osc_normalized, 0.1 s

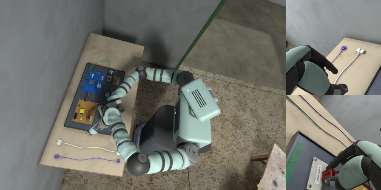R 555 67 863, 13 5 -99, 39 92 10, 0, tips 8 30 103, 16 48 105, 6 38 52. L 605 146 971, 34 -16 -93, -43 -90 0, 14, tips 13 -20 104, 13 -58 105, 5 -36 62. Base. Camera 483 359 1960, -14 -45 -88, -97 -12 21

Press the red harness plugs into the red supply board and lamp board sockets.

[0.000, 0.000, 0.000, 0.000, 0.000, 0.000, 1.00, 0.000, 0.000, 0.000, 0.000, 0.000, 0.000, 0.000, 0.000, 0.000, 0.000, 0.000, 0.000, 0.000, 0.000, 0.000, 0.66, 0.000, 0.000, 0.000, 0.000, 0.000, 0.000, 0.000, 0.000, 0.000, 0.000, 0.000, 0.000]
